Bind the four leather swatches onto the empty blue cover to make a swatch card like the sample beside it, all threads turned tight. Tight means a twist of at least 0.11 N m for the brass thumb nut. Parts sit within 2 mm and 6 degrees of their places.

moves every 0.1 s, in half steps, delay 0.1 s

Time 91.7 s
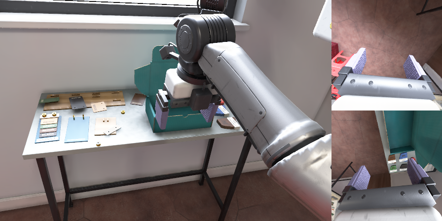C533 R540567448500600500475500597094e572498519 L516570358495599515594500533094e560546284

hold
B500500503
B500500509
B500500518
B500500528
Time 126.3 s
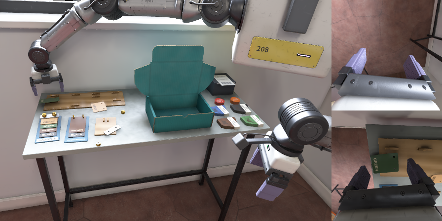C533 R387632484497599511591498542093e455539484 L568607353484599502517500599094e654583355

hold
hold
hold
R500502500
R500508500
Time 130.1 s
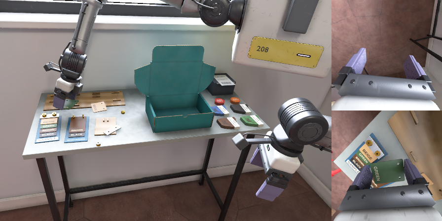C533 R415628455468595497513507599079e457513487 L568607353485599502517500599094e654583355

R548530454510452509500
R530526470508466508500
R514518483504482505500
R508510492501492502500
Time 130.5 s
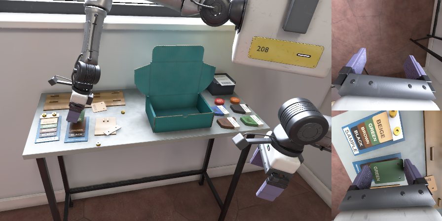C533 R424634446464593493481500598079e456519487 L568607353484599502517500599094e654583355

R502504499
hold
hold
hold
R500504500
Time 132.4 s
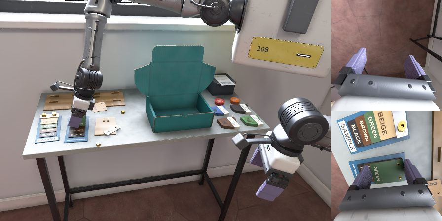C533 R425639445463593493479500598079e455524486 L568607353484599502517500599094e654583355

R499502503
hold
R504502498
hold
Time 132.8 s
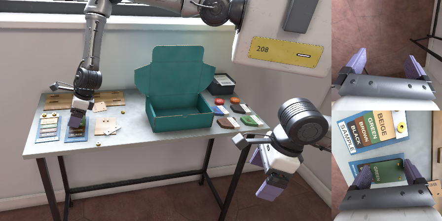C533 R424639446463593493479500598079e455524486 L568607353484599502517500599094e654583355

R502504499
hold
R498504501
R500506500
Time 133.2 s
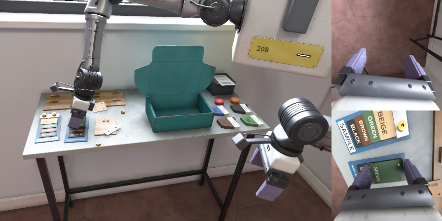C533 R425639445463593492479500598079e455525486 L568607353484599502517500599094e654583355

R500506500
R500504500
hold
R500500500500500500510
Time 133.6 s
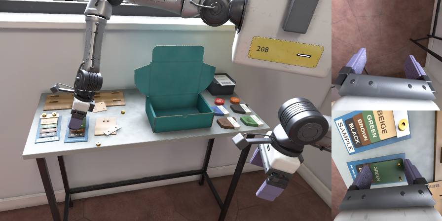C533 R425641445463593492479500598079e455526486 L568607353484599502517500599094e654583355

hold
hold
hold
hold
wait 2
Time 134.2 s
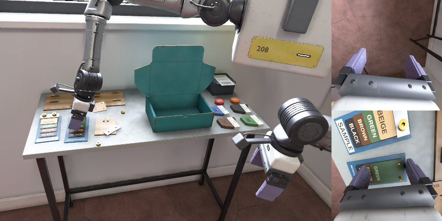C533 R425641445463593492479500598089e455526486 L568607353484599502517500599094e654583355

hold
R501496502
R502490506500500500481
R506480513502496499500
R511472521504494498500
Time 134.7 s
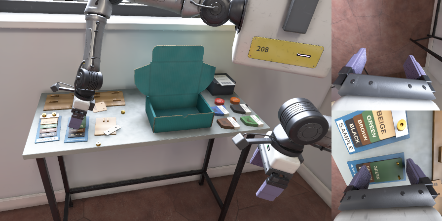C533 R425638447463593492478499598089e456523486 L568607353484599502517500599094e654583355

R520466537506492499500
R529464548508488499500
R535470561509486501500
R539482570509486501500
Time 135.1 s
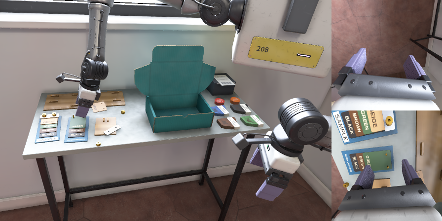C533 R430632455464593494472495596070e457515488 L568607353484599502517500599094e654583355

R542496573509486501500
R541506571509486501500
R535512561507488501500
R528514549505490502500
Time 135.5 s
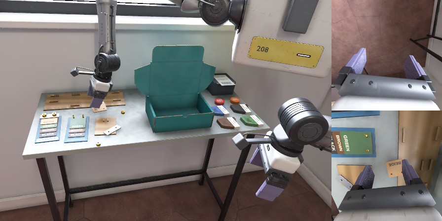C533 R439632472464593497461488591070e460509493 L568607353484599502517500599094e654583355

R520514533503492501500
R512510519
R504504509501498502500
hold
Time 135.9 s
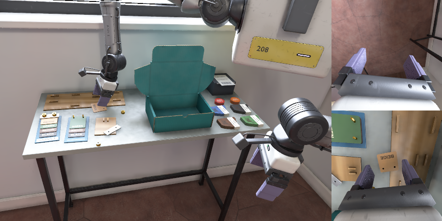C533 R442634476463593496457487589070e460511495 L568607353484599502517500599094e654583355

hold
hold
R500504500501500497500
R499510503503500497500
R499518503504502494500
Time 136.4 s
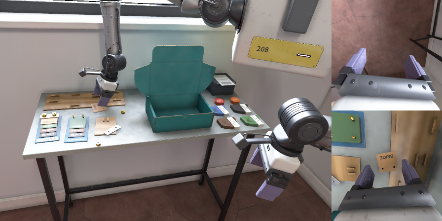C533 R442635477464593497457486589070e460511495 L568607353484599502517500599094e654583355

R499522503505502491500
R501526502504502494500
R499524503503502497500
R499522503
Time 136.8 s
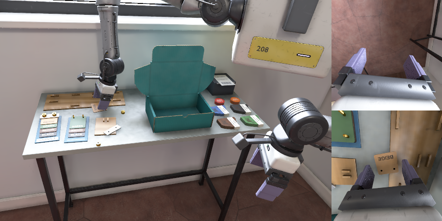C533 R442640477468595500458486590070e458516492 L568607353484599502517500599094e654583355

R499516503501500497500
R501510502
R500506500
hold
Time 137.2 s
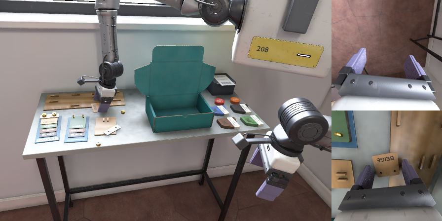C533 R442642478469595501458486589070e458518492 L568607353484599502517500599094e654583355

R498502501501500502475
hold
hold
hold
hold
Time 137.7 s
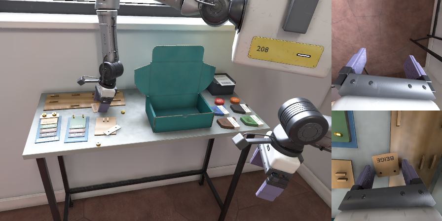C533 R442642478469595501458486589070e458518492 L568607353484599502517500599094e654583355

hold
hold
hold
hold
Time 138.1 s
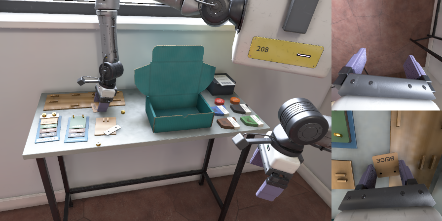C533 R442642478469595501458485589057e458518492 L568607353484599502517500599094e654583355

hold
R500496500500498500500
R500492496499496498500
R495484489500486496500
R492478482501474493500
R486474471502460490500
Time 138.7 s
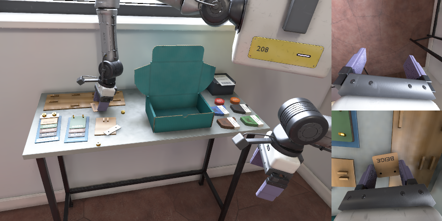C533 R442641477470595500453486587057e458516492 L568607353484599502517500599094e654583355

R479472461503446488500
R472474451501434487500
R467478444496424486500
R466486441493418488500
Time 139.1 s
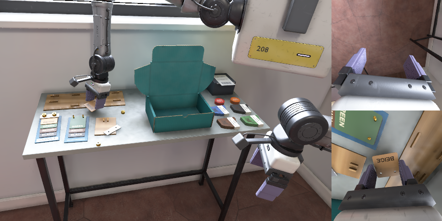C533 R437634467482598490419491557057e457509483 L568607353484599502517500599094e654583355

R468492440492420491500
R472500445488426492500
R475506452484436494500
R480510463485450496500
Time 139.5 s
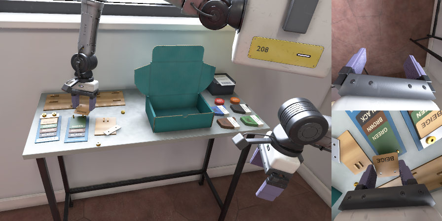C533 R431633456497598478401499510057e456511479 L568607353484599502517500599094e654583355

R485510474488464498500
R491508484494480501500 L500500500
R496506491497492499500
hold
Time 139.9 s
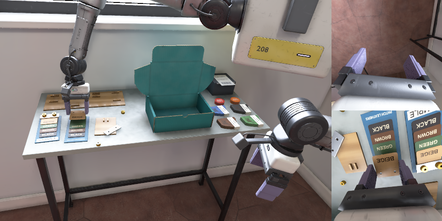C533 R427635450506595470402501481057e455517481 L568607353484599502517500599094e654583355

R500502500500500500500
hold
hold
R500504500
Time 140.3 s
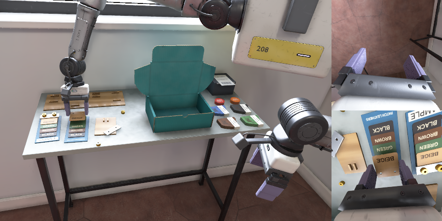C533 R427636450507595470402501480057e455518481 L568607353484599502517500599094e654583355

R498508501
R498508501
R500508500
R502508499
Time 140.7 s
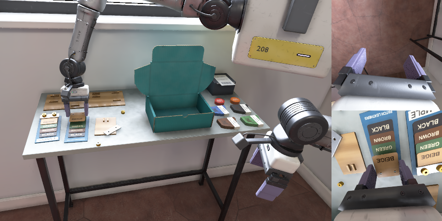C533 R427637450507595470402501480057e455519481 L568607353484599502517500599094e654583355

R500508500
hold
hold
hold
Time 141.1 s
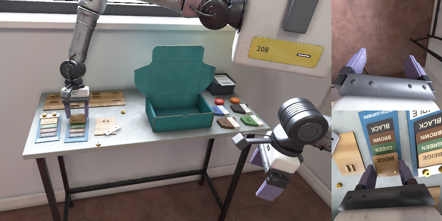C533 R427638450507595470402501480057e455521481 L568607353484599502517500599094e654583355

R502502499500498500500
R502504499
R500506500
R497504499501500502500
R497502499
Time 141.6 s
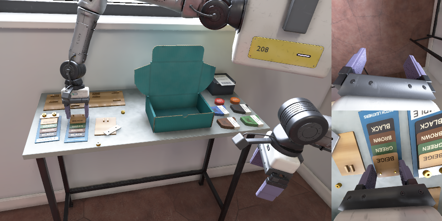C533 R427639450507595470402501479057e455521481 L568607353484599502517500599094e654583355

R499500503
R501500502
R501500497
R501502497
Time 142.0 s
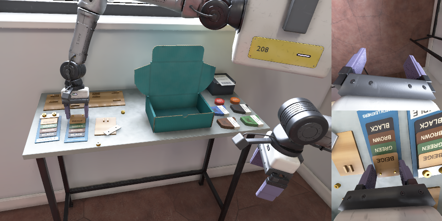C533 R427639450506595471402500479057e455521481 L568607353484599502517500599094e654583355

hold
R501504502
R500506500
hold
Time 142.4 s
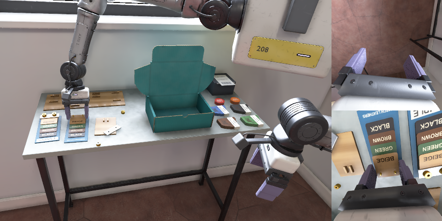C533 R427640450506595471402500479057e455522481 L568607353484599502517500599094e654583355

R500502500
R500500500500500500511
hold
hold
hold
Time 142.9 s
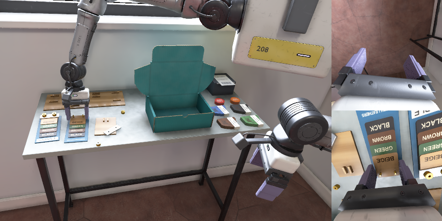C533 R427640450506595471402500479060e454523481 L568607353484599502517500599094e654583355

hold
hold
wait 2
R500494500498502501500
R503484501498506501469
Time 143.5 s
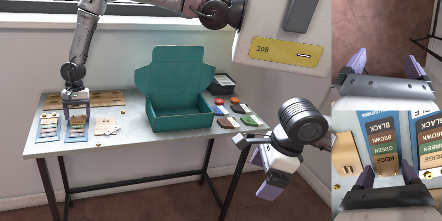C533 R427640450506595471402500479068e454522481 L568607353484599502517500599094e654583355

R507468501497516503500
R514452498496526506500
R531444496495538509500
R549444492492546508500
